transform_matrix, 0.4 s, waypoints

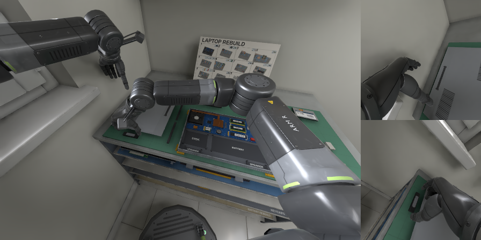R 473 127 48, 0 0 -100, 42 91 0, 53, tips 15 0 124, 15 94 125, 6 43 75, -10 40 66, -21 39 60. L 657 133 173, 0 0 -100, -91 -42 0, 96, tips 15 12 123, 21 -106 124, 4 -106 125, -13 -107 122, -28 -104 102. Base. Head -11 41. Camera 136 -16 458, 65 -15 -75, -20 -98 2
right matrix: -0.908 0.420 0.002 0.473 0.420 0.908 -0.001 0.127 -0.002 0.000 -1.000 0.048; gripper: 0.053; thumb: 0.015 0.000 0.124; index: 0.015 0.094 0.125; middle: 0.006 0.043 0.075; ring: -0.010 0.040 0.066; little: -0.021 0.039 0.060
left matrix: 0.423 -0.906 -0.004 0.657 -0.906 -0.423 -0.002 0.133 0.000 0.005 -1.000 0.173; gripper: 0.096; thumb: 0.015 0.012 0.123; index: 0.021 -0.106 0.124; middle: 0.004 -0.106 0.125; ring: -0.013 -0.107 0.122; little: -0.028 -0.104 0.102
base: 0.000 0.000 0.000
head: -0.199 0.722

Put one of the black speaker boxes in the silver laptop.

right matrix: -0.911 0.412 0.003 0.474 0.412 0.911 0.006 0.127 0.000 0.007 -1.000 0.023; gripper: 0.054; middle: 0.006 0.044 0.074; ring: -0.009 0.040 0.066; little: -0.021 0.039 0.059
left matrix: 0.423 -0.906 -0.004 0.657 -0.906 -0.423 -0.002 0.134 0.000 0.004 -1.000 0.173
